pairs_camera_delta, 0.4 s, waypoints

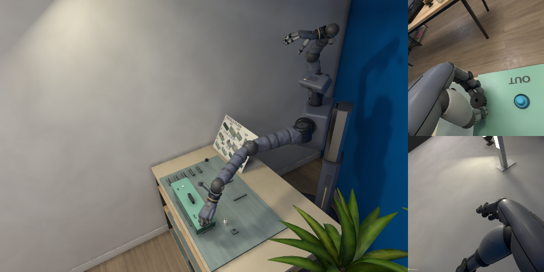R 526 -522 1463, -55 51 67, -84 -36 -41, 96, tips 15 -12 123, 21 106 124, 4 106 125, -13 107 122, -28 104 102. L 8 468 1345, 6 82 56, 60 -48 64, 22, tips 16 -25 124, 24 -61 125, 6 -62 125, -9 -40 59, -21 -39 54. Base. Camera 1219, -10 -84 -53

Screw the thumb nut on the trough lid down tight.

R: position x=+0 y=+0 z=-1 rotation rx=+0.1 ry=+0.4 rz=-0.3 | L: position x=+2 y=+1 z=+1 rotation rx=-4.0 ry=+36.3 rz=+16.9 grip=-14 thumb thumb_x=-1 thumb_y=-21 thumb_z=-6 index index_x=-2 index_y=+11 index_z=-4 middle middle_x=+0 middle_y=+10 middle_z=-5 ring ring_x=+0 ring_y=-1 ring_z=-3 little little_x=+0 little_y=-1 little_z=-2 | base forward=-1 left=+0 turn_left=+0.0
